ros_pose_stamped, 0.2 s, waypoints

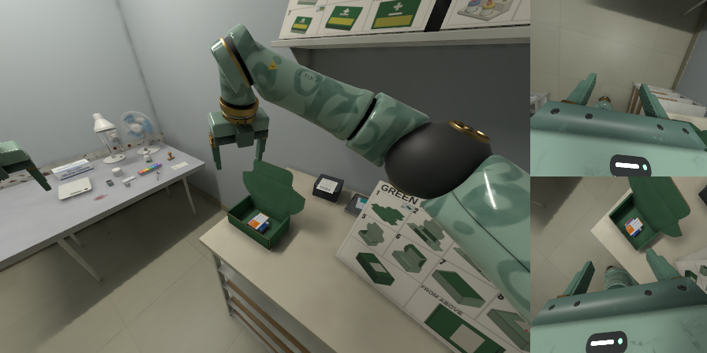R 516 113 1213, 28 14 -95, 49 -87 1, 91. L 408 629 1147, 13 22 -97, 85 -52 0, 76. Base. Head 6 34. Camera 145 10 1418, 83 9 -56, 11 -99 0
right_pose: {position: {x: 0.5162, y: 0.1125, z: 1.2128}, orientation: {x: -0.954, y: -0.254, z: -0.154, w: 0.034}}
right_gripper: {position: 0.0914}
left_pose: {position: {x: 0.4083, y: 0.6292, z: 1.1469}, orientation: {x: -0.864, y: -0.486, z: -0.112, w: 0.065}}
left_gripper: {position: 0.0757}
base: {forward: 0.0000, left: 0.0000, turn_left: 0.000}
head: {pan: 0.106, tilt: 0.592}

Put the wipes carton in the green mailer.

right_pose: {position: {x: 0.5168, y: 0.1125, z: 1.2125}, orientation: {x: -0.954, y: -0.254, z: -0.153, w: 0.034}}
left_pose: {position: {x: 0.4090, y: 0.6290, z: 1.1466}, orientation: {x: -0.864, y: -0.486, z: -0.112, w: 0.065}}
base: {forward: 0.0007, left: 0.0121, turn_left: -0.118}
